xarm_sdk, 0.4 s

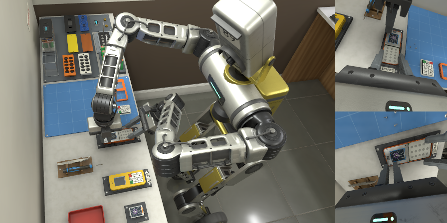R 467 -72 37, -1 0 -100, -100 8 1, 13. L 370 -85 35, 76 -6 -65, -8 -100 0, 40. Base. Camera 572 534 1006, -30 -54 -78, -93 34 12
right.set_servo_cartesian([467.4, -72.4, 37.4, 179.6, -0.2, -94.8])
right.set_gripper_position(98)
left.set_servo_cartesian([370.5, -84.9, 35.3, 179.7, -49.6, -4.3])
left.set_gripper_position(311)
base.move(0.0, 0.0, 0.0)

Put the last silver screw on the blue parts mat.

right.set_servo_cartesian([467.3, -72.6, 37.3, 179.6, -0.1, -94.7])
left.set_servo_cartesian([370.3, -86.8, 24.2, 179.6, -49.2, -4.3])
